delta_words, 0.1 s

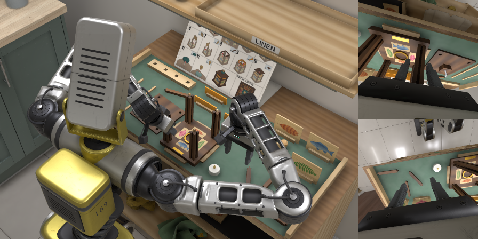R 175 1052 845, 0 100 0, -79 1 61, 60. L -42 1145 1039, 33 87 38, -76 0 65, 42. Base. Camera 1235, 0 73 69, 100 0 0

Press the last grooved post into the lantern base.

R left 26 down 49 away 24 ccw 12 L left 15 up 12 near 18 tipaway 0 B500500500
